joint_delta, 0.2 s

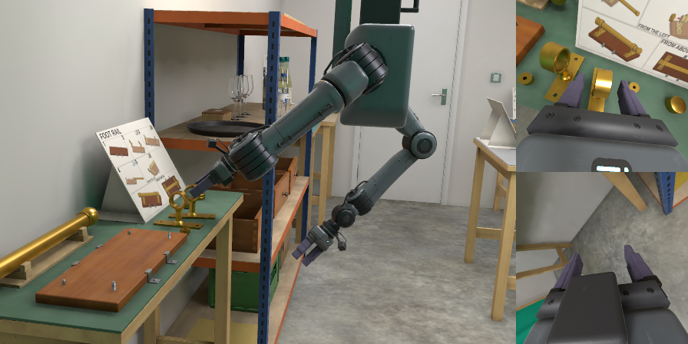R joints -45 13 -11 95 -4 -5 51, 202 -191 658, 64 25 -72, -32 -77 -55, 79. L joints 48 26 -84 106 -11 -90 -77, 516 48 938, 75 16 -64, 21 -98 0, 61. Torso joints 484. Base. Camera 31 1678 1367, 17 -96 -21, -98 -18 3

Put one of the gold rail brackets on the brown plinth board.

R500500500499500500500500 L512495483457502538512460 B500500500
